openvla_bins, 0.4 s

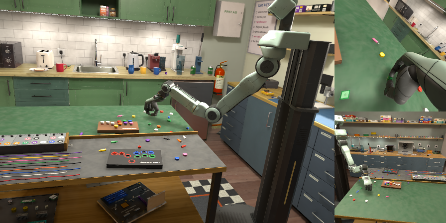R -115 29 1807, -8 95 31, -72 -27 64, 3, tips 22 39 128, 25 69 130, 8 53 80, -13 49 72. Base. Camera 630, 7 -95 -31

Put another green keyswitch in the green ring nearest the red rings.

126 136 58 130 105 119 0 128 129 129 128 128 128 128 129 126 128 129 126 128 128 128
